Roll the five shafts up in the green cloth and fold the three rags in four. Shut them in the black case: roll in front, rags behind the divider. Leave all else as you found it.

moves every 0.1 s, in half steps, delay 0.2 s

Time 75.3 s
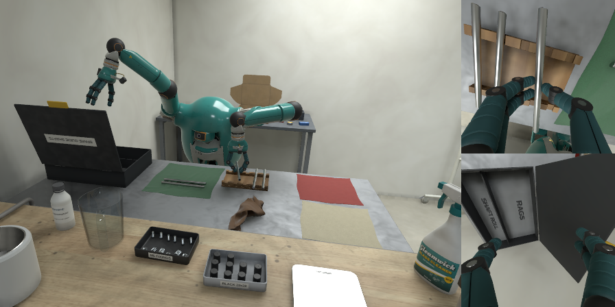C520 R362563563470593480483474405120t500431645i512568647m488568646e423555613 L507637566504600500401504490008t500513645i512488647m488488647e572574599

L440492501500464503500
L440494501500464503500
L443494502500464503500
L448496502500468503500
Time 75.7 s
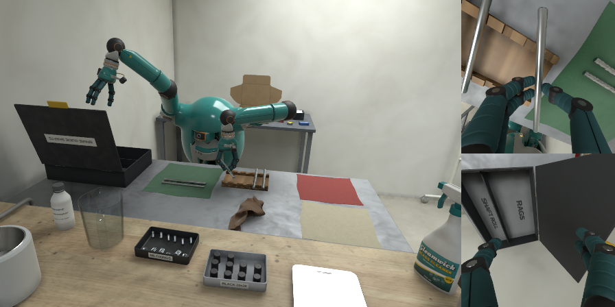C520 R362563563470593480484474405120t500431645i512568647m488568646e423555613 L494636566501600500407501465008t500513645i512488647m488488647e563573594

L450496501500470503500e460490485
L453498501498472501500e463488488
L456502502498472501500e460490488
L456506502500472500500
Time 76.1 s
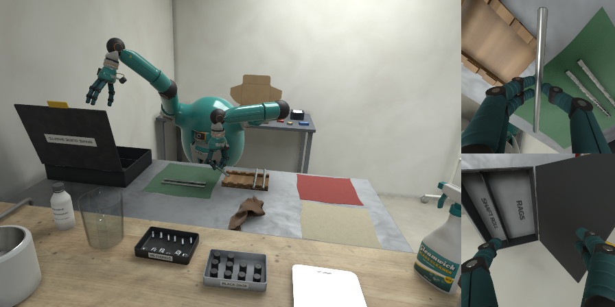C520 R362563563470593480484474405120t500431645i512568647m488568646e423555613 L483635567500600500417500444008t500513645i512488647m488488647e555571590

L454504500500470500500
L454508500500468500500
L453510501498468501500
L453510501498468501500
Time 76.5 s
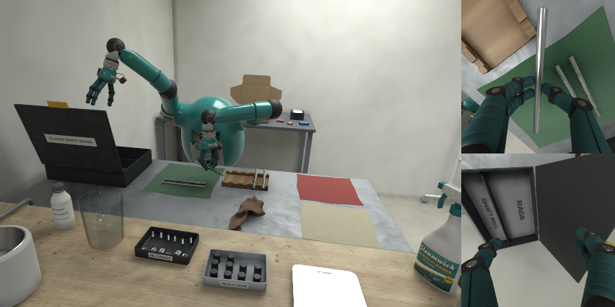C520 R362563563470593480484474405120t500431645i512568647m488568646e423555613 L474636567500600500432500427008t500513645i512488647m488488647e546570587

L454510500500468500500
L456512502501470502500
L458512502501470502500
L460512501500470500500
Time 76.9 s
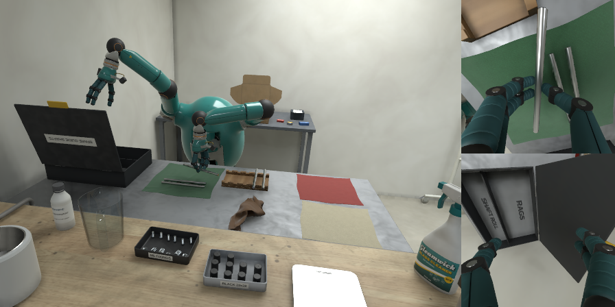C520 R362563563470593480484474405120t500431645i512568647m488568646e423555613 L464639567500600500451500413008t500513645i512488647m488488647e536571585

L460512501500472500500
L463510501498474501500
L468508502498476501500
L473506501500480500500
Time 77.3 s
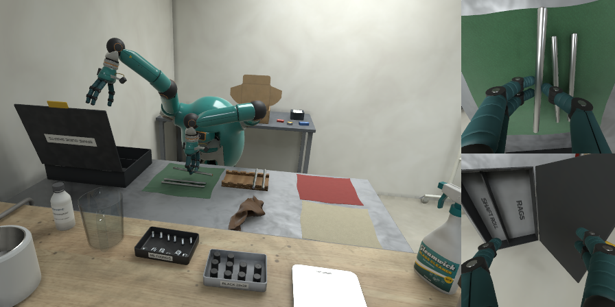C520 R362563563470593480483474405120t500431645i512568647m488568646e423555613 L455642567500600500471500404008t500513645i512488647m488488647e528572584

L477506500500484500500
L486504501500490500500
hold
hold
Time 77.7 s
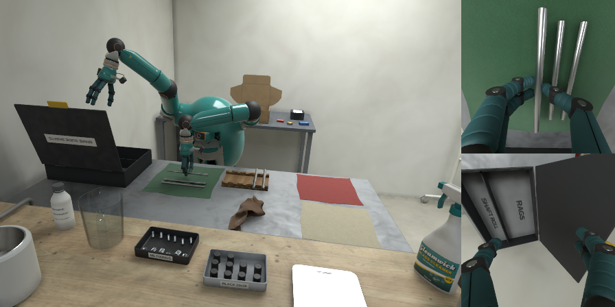C520 R362563563470593480483474405120t500431645i512568647m488568646e423555613 L450643568500600500483500401008t500513645i512488647m488488647e523573584

hold
L500508500e498498501
L500518500e497502500
L500522500
L500518500
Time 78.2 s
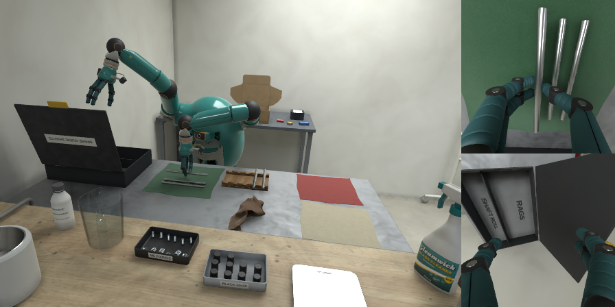C520 R362563563470593480484474405120t500431645i512568647m488568646e423556613 L450645568500600500483500401008t500513645i512488647m488488647e522573584

L499514498
L499508496
L499504493
L498502491
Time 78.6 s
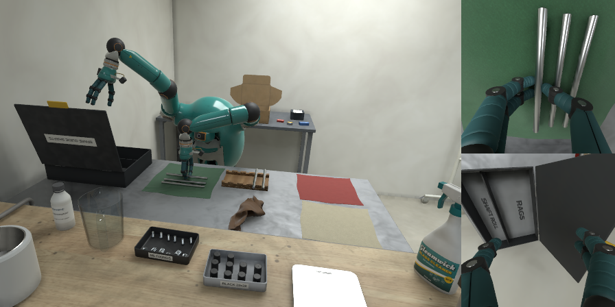C520 R362563563470593480483474405120t500431645i512568647m488568646e423555613 L450648567500600500483500401008t500513645i512488647m488488647e522574584

L498500491
L498500491
L498500491
L498500491
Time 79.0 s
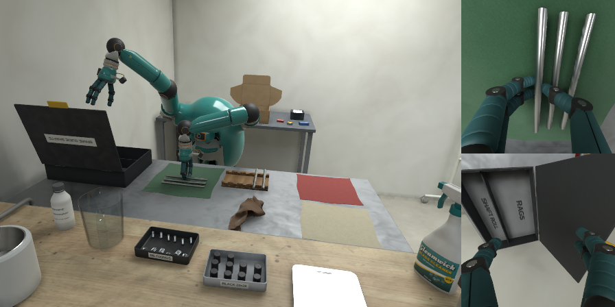C520 R362563563470593480483474405120t500431645i512568647m488568646e423555613 L450649566500600500483500401008t500513645i512488647m488488647e521575584

L498498491
L499498493
L499498493
L499500493
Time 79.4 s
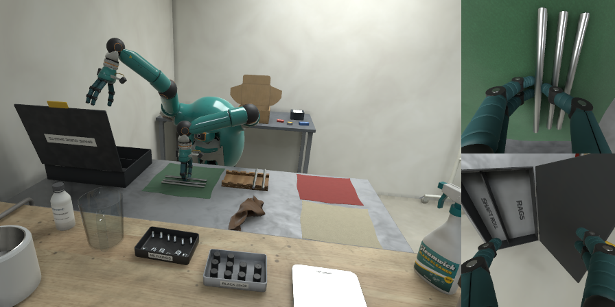C520 R362563563470593480484474405120t500431645i512568647m488568646e423555613 L450649564500600500483500401008t500513645i512488647m488488647e521576583

L498500494
L498500494
hold
hold
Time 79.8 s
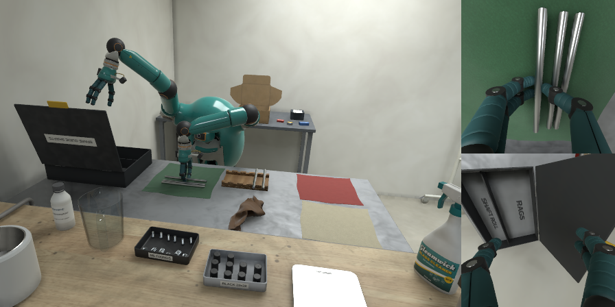C520 R362563563470593480484474405120t500431645i512568647m488568646e423555613 L449649562500600500483500401008t500513645i512488647m488488647e520576583

hold
hold
Lt500498499i500502499m500502499
Lt500499500i500501500m500501500
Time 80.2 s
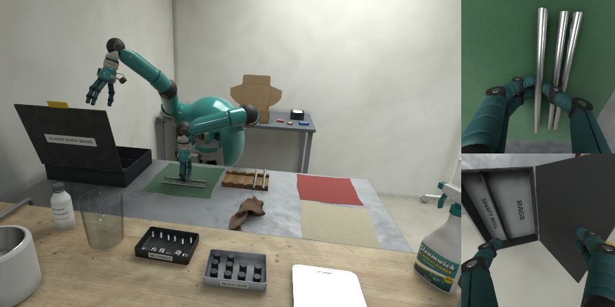C520 R362563563470593480484474405120t500431645i512568647m488568646e423555613 L449649562500600500483500401008t500513645i512488647m488488647e520576583

Lt500501500i500498500m500498500
Lt500503500i500497500m500497500
Li500496500m500496500
hold
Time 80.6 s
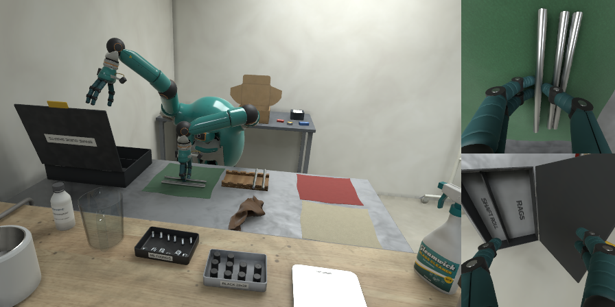C520 R362563563470593480484474405120t500431645i512568647m488568646e423555613 L449649562500600500483500401010t500514645i512487647m488487647e520576583

hold
hold
hold
hold
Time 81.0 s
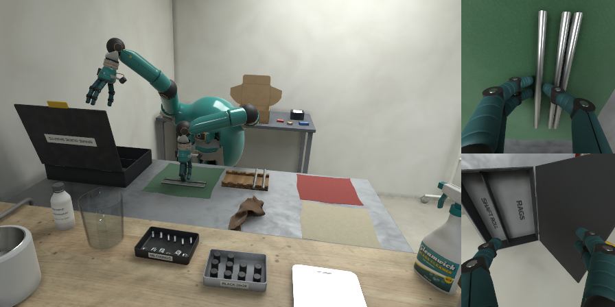C520 R362563563470593480483474405120t500431645i512568647m488568646e423555613 L449649562500600500483500401016t500516645i512484647m488484647e520576583

hold
hold
hold
L500490500t500503501i500498500m500498500
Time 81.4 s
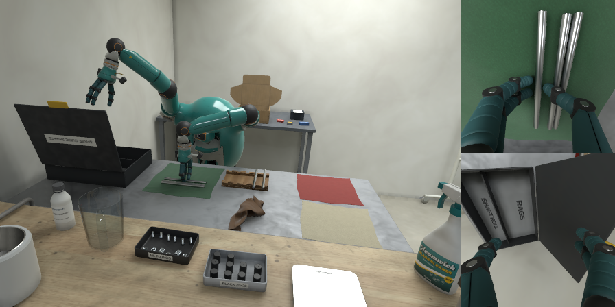C520 R362563563470593480484474405120t500431645i512568647m488568646e423555613 L449649562500600500483500401016t500517645i512483647m488483647e520576583

L500478500
L500472500
L503474500t500501500
L507476499500504500500
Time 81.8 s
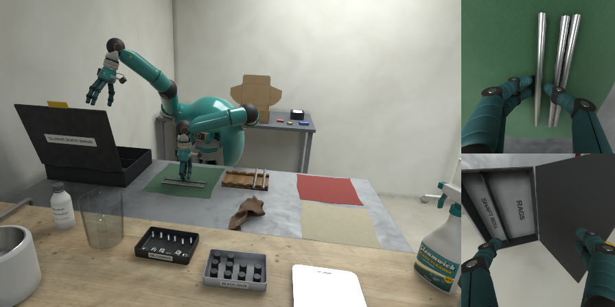C520 R362563563470593480484474405120t500431645i512568647m488568646e423555613 L449647562500600500483500401019t500518646i512482647m488482647e520575584

L513480500500508500500
L524482502500512500500
L534480501500518500500
L544480501500524500500
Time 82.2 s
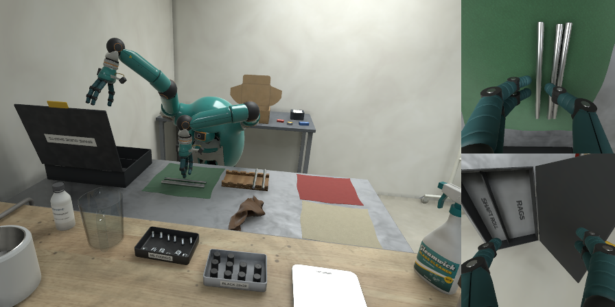C520 R362563563470593480484474405120t500431645i512568647m488568646e423555613 L451641562500600500479500402021t500519646i512482647m488482647e524572584

L551482501500528500500
L558484503502532499500
L561486503502534499500
L565486502500536500500e561490513
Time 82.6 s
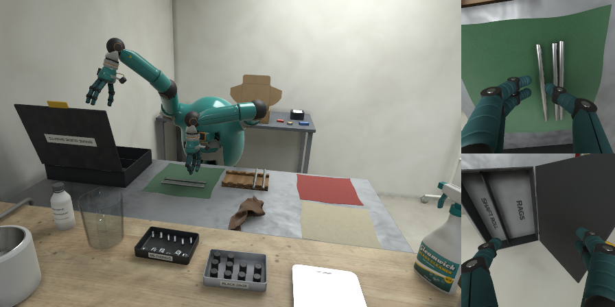C520 R362563563470593480484474405120t500431645i512568647m488568646e423555613 L461637562500600500461500408021t500519646i512482647m488482647e534571585

L571488503500538500500
L571488503500538500500
L570492501500536497500
L567492501500534497500
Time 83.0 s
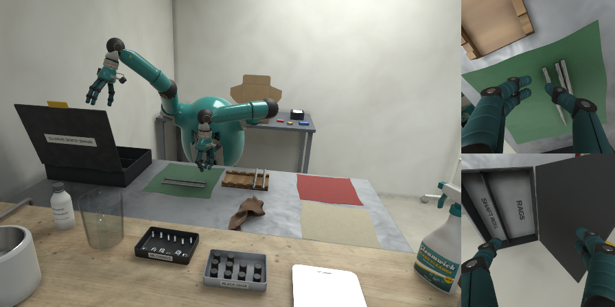C520 R362563563470593480484474405120t500431645i512568647m488568646e423555613 L476634563499600500437499422021t500519646i512482647m488482647e549570588

L565494502502534499500
L561496503500532500500
L558498503500530500500
L558500503502530499500
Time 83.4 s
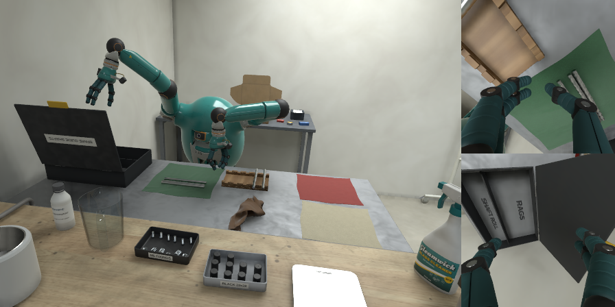C520 R362563563470593480483474405120t500431645i512568647m488568646e423555613 L490633563500600500419500441021t500519646i512482647m488482647e561571593

L560502502500532497500
L560504502500534497500
L562506502500536497500e541502529
L565508502502538496500
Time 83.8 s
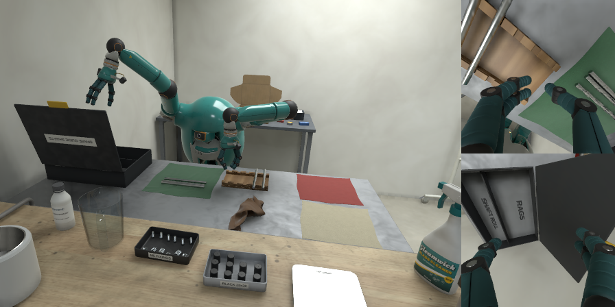C520 R362563563470593480484474405120t500431645i512568647m488568646e423555613 L503633563501600500408500461021t500519646i512482647m488482647e571573598

L565508502501538494500
L561510503501536494500
L558512503501534494500
L552512502502532496500
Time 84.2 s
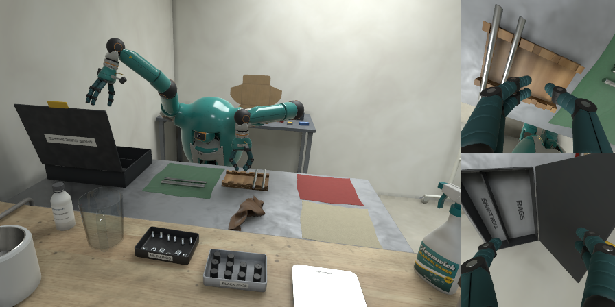C520 R362563563470593480483474405120t500431645i512568647m488568646e423555613 L517634564503600500401503488021t500519646i512482647m488482647e580574604

L545512503500528497500
L536512500500522497500
L528514501500516497500
L517516499500510497500
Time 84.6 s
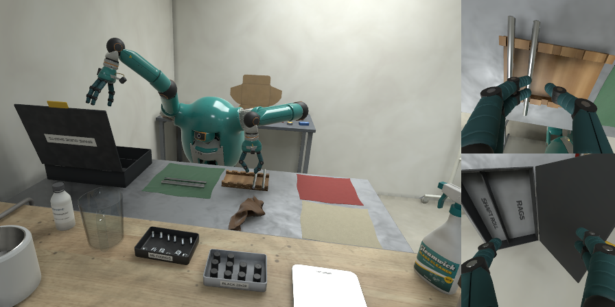C520 R362563563470593480484474405120t500431645i512568647m488568646e423555613 L528637564506600499401506511021t500519646i512482647m488482647e585576610

L507516499
L503522500500502500500
L500526500
L500526500
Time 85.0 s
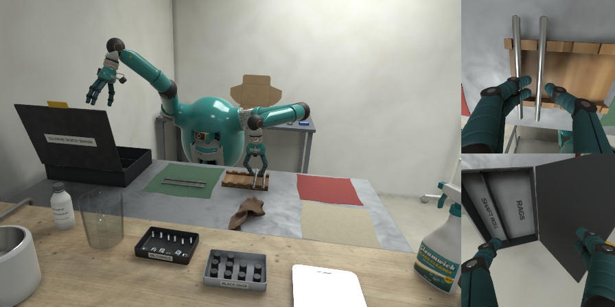C520 R362563563470593480483474405120t500431645i512568647m488568646e423555613 L531640564507600499402507517021t500519646i512482647m488482647e586577610

L498522501
L500514500
L500504500
hold
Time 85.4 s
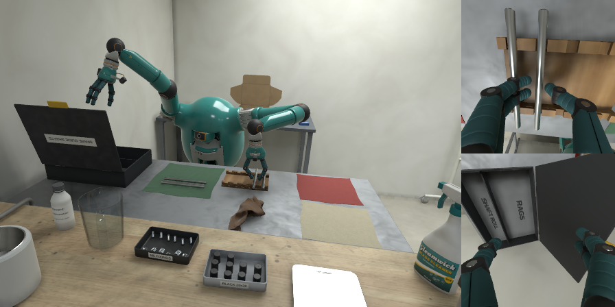C520 R362563563470593480483474405120t500431645i512568647m488568646e423555613 L531646564507600499402507517021t500519646i512482647m488482647e586579610

hold
Lt500495500i500505500m500505500
Lt500494500i500506500m500506500
Li500506500m500506500
Lt500498499i500502499m500502499
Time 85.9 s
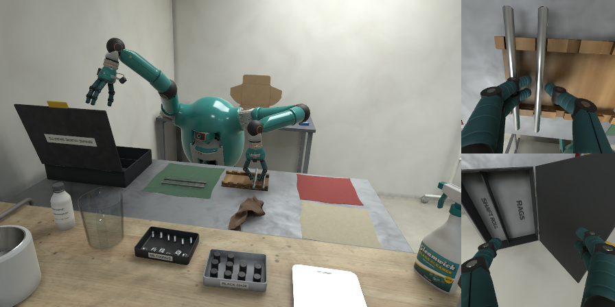C520 R362563563470593480484474405120t500431645i512568647m488568646e423555613 L531646564507600499402507517017t500517646i512484647m488484647e586579610

Lt500495498i500504498m500504498
Lt500494498i500505498m500505498
hold
Li500504499
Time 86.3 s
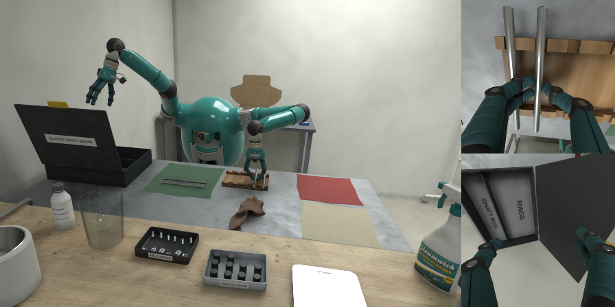C520 R362563563470593480484474405120t500431645i512568647m488568646e423555613 L531646564507600499402507517009t500514645i512487646m488488646e586579610

hold
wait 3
L500494500
L500488500
L499482498
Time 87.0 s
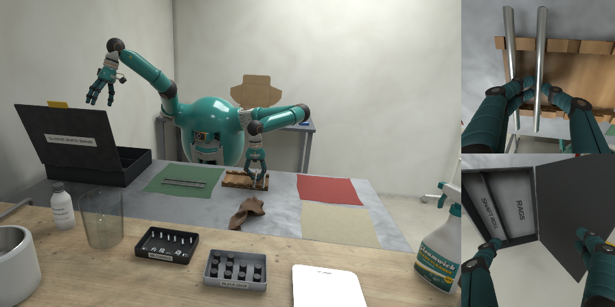C520 R362563563470593480484474405120t500431645i512568647m488568646e423555613 L531646564507600499402507517008t500513645i512488646m488488646e586579610

L498480501e497486502
L498480501
L497482500
L491486502500496500500
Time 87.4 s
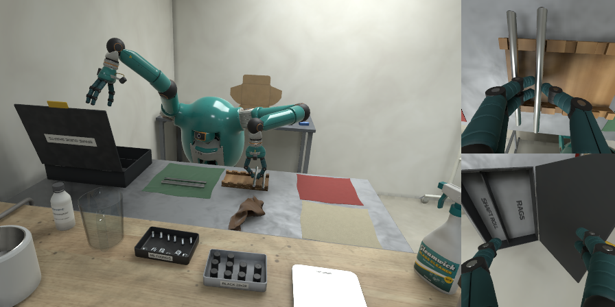C520 R362563563470593480483474405120t500431645i512568647m488568646e423555613 L531643564507600499402507517008t500513645i512488646m488488646e586577610

L483488501500490500500
L471488502500486503500
L461488502500480503500
L454488503500476503500
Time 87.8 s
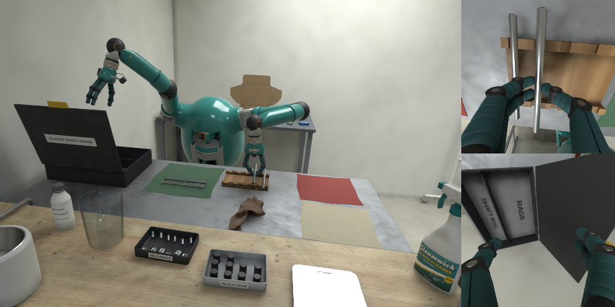C520 R362563563470593480484474405120t500431645i512568647m488568646e423555613 L528639564507600499401507513008t500513645i512488646m488488646e584576609

L446490502500472503500
L438490502499468506500
L435490505499466506500
L432490505498464504500
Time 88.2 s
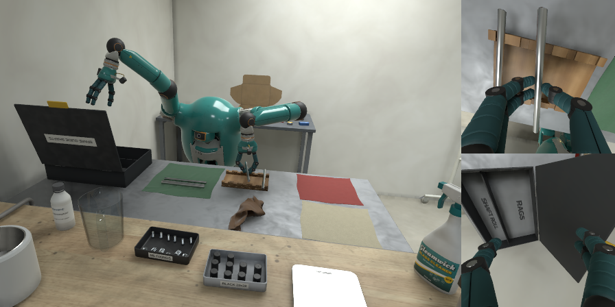C520 R362563563470593480484474405120t500431645i512568647m488568646e423555613 L517637565504600500400504494008t500513645i512488646m488488646e578575603

L430492504498462504500e454486470
L432494505500464503500
L437494504500466503500
L440496504500468503500
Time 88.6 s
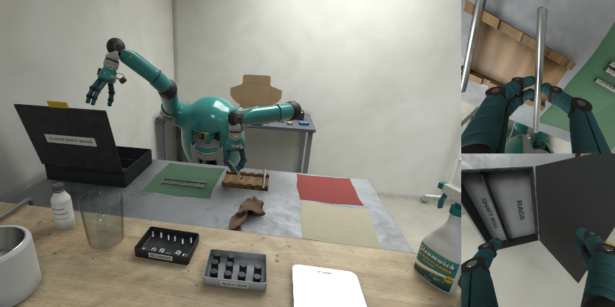C520 R362563563470593480483474405120t500431645i512568647m488568646e423555613 L503636566501600500406501467008t500513645i512488646m488488646e569572597

L444496503500470503500
L447500503500470503500
L447502503498472501500
L447504503500472500500e452488484
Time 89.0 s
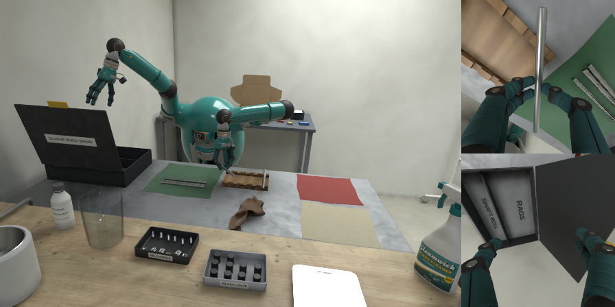C520 R362563563470593480484474405120t500431645i512568647m488568646e423555613 L490635567500600500416500446008t500513645i512488646m488488646e560572592

L448506502500470500500
L448508502500468500500
L448510505500468500500
L448510505498468501500
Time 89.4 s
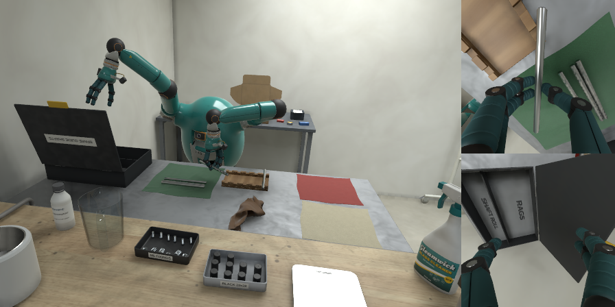C520 R362563563470593480483474405120t500431645i512568647m488568646e423555613 L479636568500600500430500428008t500513645i512488646m488488646e549570588

L448510502498468501500
L448512502500468500500
L450512504501470502500
L454512503500472503500
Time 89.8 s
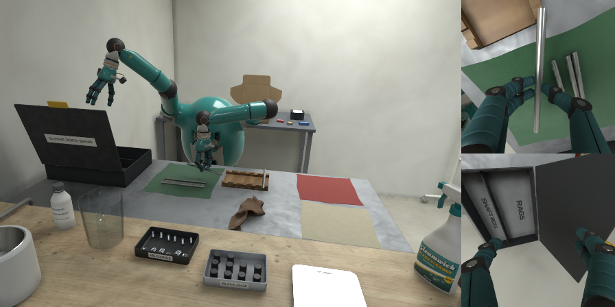C520 R362563563470593480484474405120t500431645i512568647m488568646e423555613 L469638569500600500447500415008t500513645i512488646m488488646e541570586

L457510503498472501500
L461510502500474500500
L463508501500476500500
L467508503500480500500
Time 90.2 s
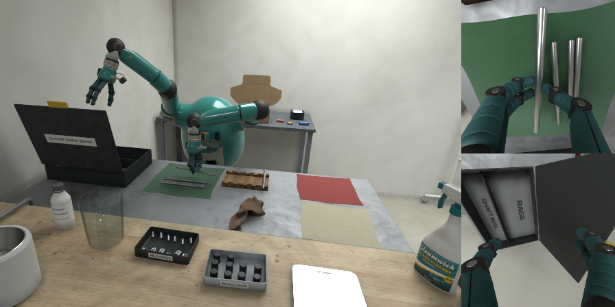C520 R362563563470593480484474405120t500431645i512568647m488568646e423555613 L457642569500600500469500405008t500513645i512488646m488488646e529571585

L472506504500484500500
L484504502500490500500
L494500499
hold
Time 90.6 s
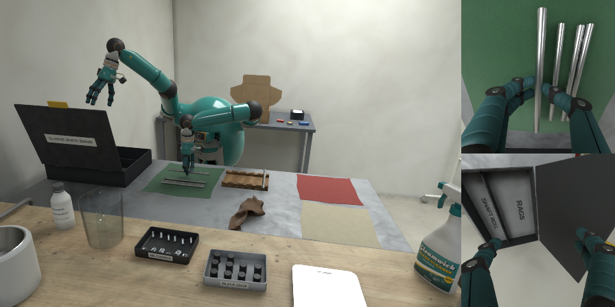C520 R362563563470593480483474405120t500431645i512568647m488568646e423555613 L451643570500600500483500401008t500513645i512488646m488488646e523572584

hold
L500508500
L500518500
L500522500
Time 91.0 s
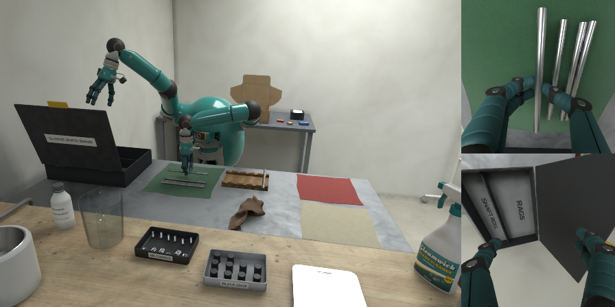C520 R362563563470593480484474405120t500431645i512568647m488568646e423555613 L451644570500600500483500401008t500513645i512488646m488488646e523572584

L500520500e497502500
L500514497
L499508496
L499504493
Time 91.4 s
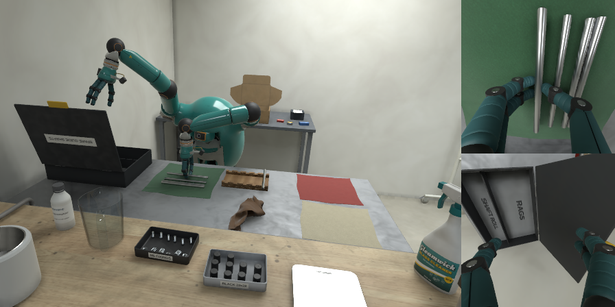C520 R362563563470593480484474405120t500431645i512568647m488568646e423555613 L451648570500600500483500401008t500513645i512488646m488488646e523574584

L498502491
L498500491
L498498491
L500498490
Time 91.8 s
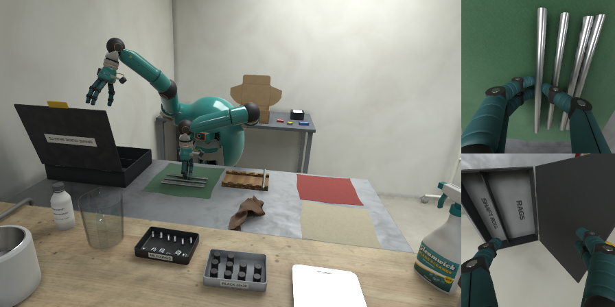C520 R362563563470593480483474405120t500431645i512568647m488568646e423555613 L450649568500600500483500401008t500513645i512488646m488488646e522575584

L500500490
L498500491
L498498491
L498498494
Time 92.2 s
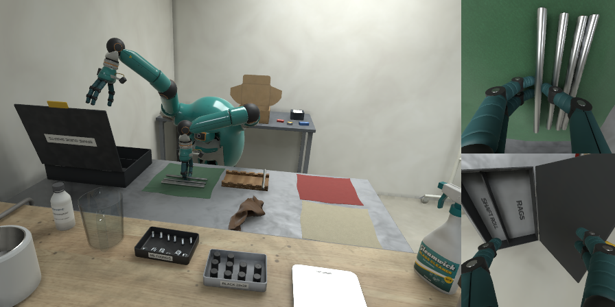C520 R362563563470593480483474405120t500431645i512568647m488568646e423555613 L450649566500600500483500401008t500513645i512488646m488488646e522575583

L499500496
hold
hold
hold
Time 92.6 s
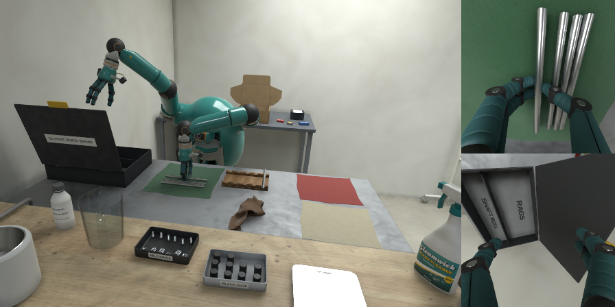C520 R362563563470593480484474405120t500431645i512568647m488568646e423555613 L450649565500600500483500401008t500513645i512488646m488488646e521575583

hold
Lt500497499i500502500m500502500
Lt500499500i500501500m500501500
Lt500501500i500499500m500499500
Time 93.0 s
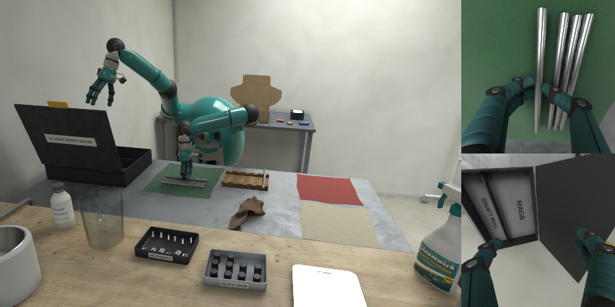C520 R362563563470593480484474405120t500431645i512568647m488568646e423555613 L450649565500600500483500401009t500513646i512488647m488488647e521575583

Lt500503500i500497500m500497500
Lt500503499i500497499
Lt500503500
hold
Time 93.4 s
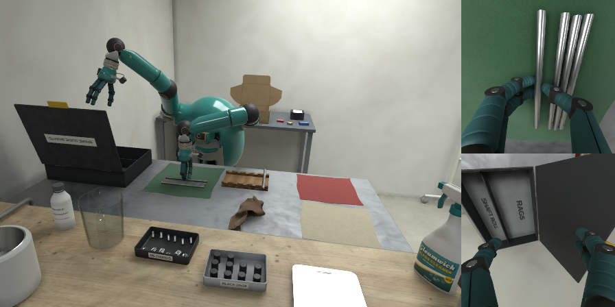C520 R362563563470593480484474405120t500431645i512568647m488568646e423555613 L450649565500600500483500401012t500515646i512486647m488486647e521575583

Li500499500
hold
Lt500501500
hold
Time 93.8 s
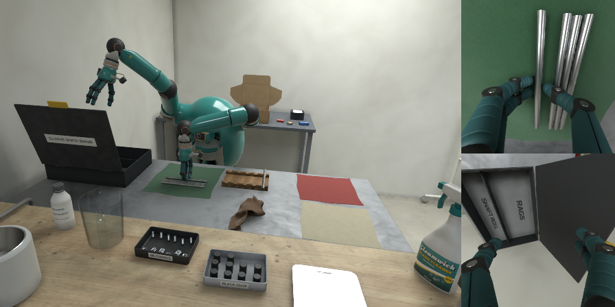C520 R362563563470593480484474405120t500431645i512568647m488568646e423555613 L450649565500600500483500401016t500517645i512484646m488485647e521575583

hold
hold
hold
L500490500t500503500i500498500m500497499
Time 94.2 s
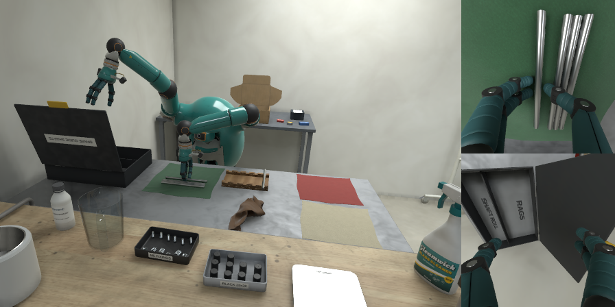C520 R362563563470593480484474405120t500431645i512568647m488568646e423555613 L450649565500600500483500401016t500517645i512484646m488485647e521575583

L500478500
L500472500m500497500
L503474500
L507478499500502500500
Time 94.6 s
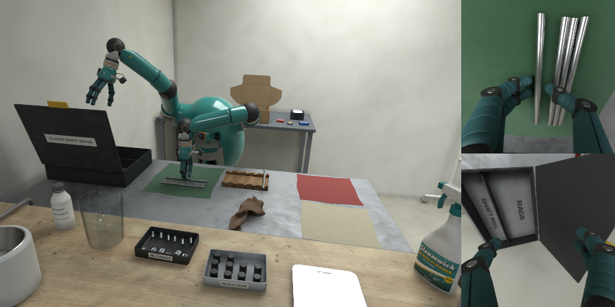C520 R362563563470593480484474405120t500431645i512568647m488568646e423555613 L450645565500600500483500401021t500520645i512482646m488482646e521574584

L514480499500508500500
L526480500500514500500t500499500
L537482499500518500500
L549482497500524500500
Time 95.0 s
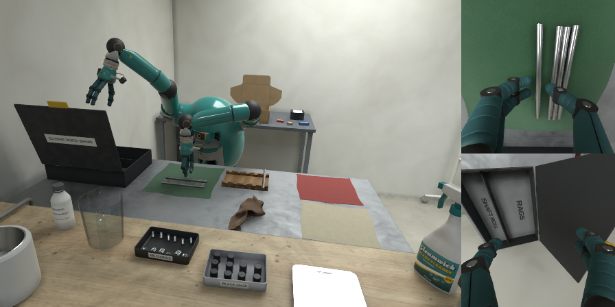C520 R362563563470593480483474405120t500431645i512568647m488568646e423555613 L453641565500600500478500402021t500520645i512482646m488481647e525572585

L557484498500528500500
L566484499502532499500
L571484500502534499500
L574486500500536500500
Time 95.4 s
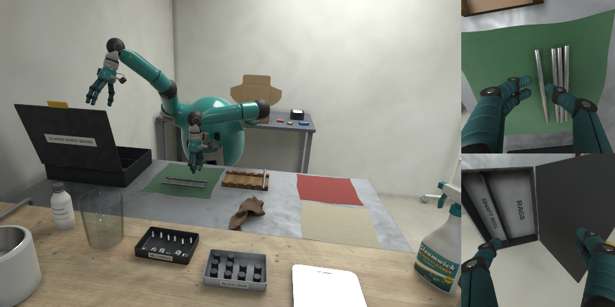C520 R362563563470593480484474405120t500431645i512568647m488568646e423555613 L465637564500600500459500409020t500519645i512482646m488481647e537570586

L577486498500538500500e569494520
L577488498502538499500
L578490500502538499500
L576492499500536500500
